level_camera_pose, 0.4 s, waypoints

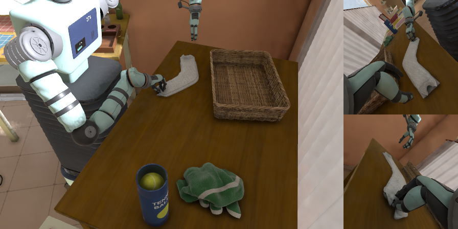R -50 717 899, 27 94 20, 76 -34 55, 2, tips 12 26 105, 18 40 105, 3 40 106. L 110 601 1197, 0 100 0, -5 0 100, 44, tips 13 -11 104, 18 -67 105, 3 -68 105. Base. Camera 1514, 0 70 71, 100 0 0
R488679475527594520576466555002t500500500i500500500m500500500 L528650549500600500495500600044t500500500i500500500m500500500 B500500500

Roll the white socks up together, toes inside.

R489678475524595518577470556000t503526489i497483491m501489494
